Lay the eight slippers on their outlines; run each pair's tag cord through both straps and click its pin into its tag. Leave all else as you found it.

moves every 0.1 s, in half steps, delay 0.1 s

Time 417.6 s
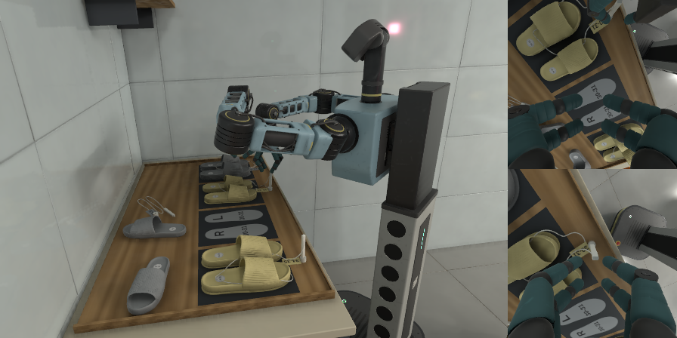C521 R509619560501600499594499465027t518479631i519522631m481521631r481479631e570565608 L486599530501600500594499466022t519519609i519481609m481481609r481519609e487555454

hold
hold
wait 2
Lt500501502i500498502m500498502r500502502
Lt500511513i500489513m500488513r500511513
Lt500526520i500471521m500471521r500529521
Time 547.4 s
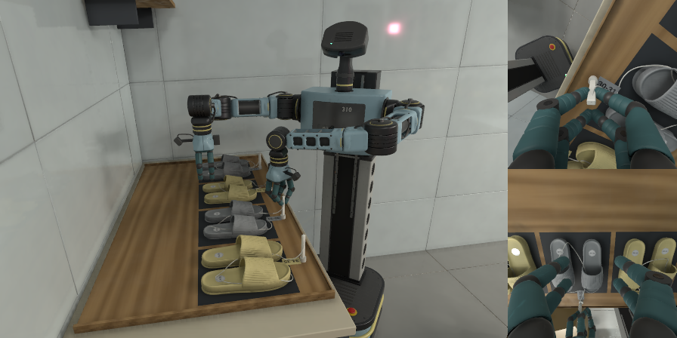C521 R456603508500600500483500599062t519461631i519539631m481539631r481461631e463565583 L518631510501600502423502437003t519509630i519490630m481495631r481504632e591570488

Lt500511502i500488501m500484501r500516500
Lt500511501i500487501m500486501
Lt500505501i500493501
Lt500501500i500498500m500497500
Li500501500
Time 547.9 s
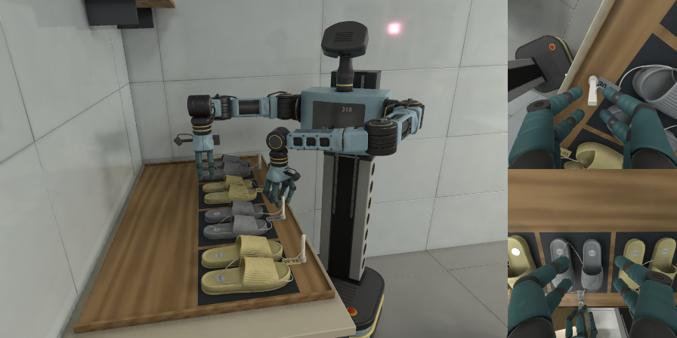C521 R456603508500600500483500599062t519461631i519539631m481539631r481461631e463565583 L518631510501600502423502437026t519521631i519479631m481481631r481519631e591570488

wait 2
L501480501
L501460501
L501436501
L503422500
L503426500
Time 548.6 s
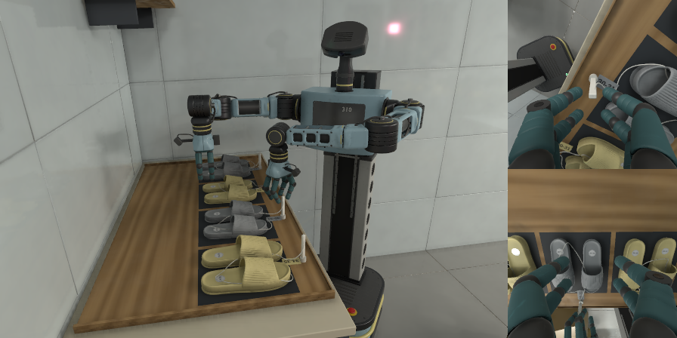C521 R456603508500600500483500599062t519461631i519539631m481539631r481461631e463565583 L517626510501600502423502436026t519521631i519479631m481479631r481521631e591568487

L504442501
L504466501
hold
L503494500
hold
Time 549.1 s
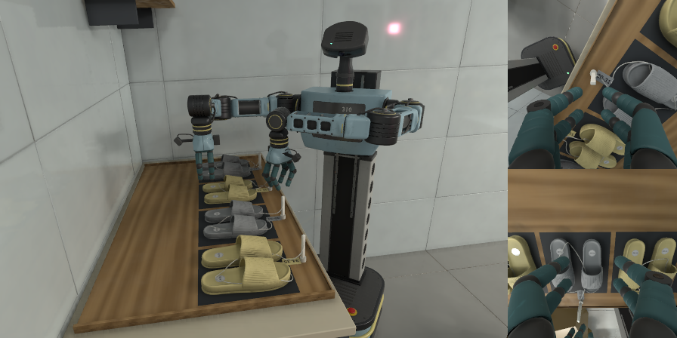C521 R456603508500600500483500599062t519461631i519539631m481539631r481461631e463565583 L518615510501600502423502436026t519521631i519479631m481479631r481521631e591563488

hold
L504470501t500512500i500488500m500488500r500512500
L511442497t500522500i500478500m500478500r500522500
L538416481
L572412464
L610434445i500494500
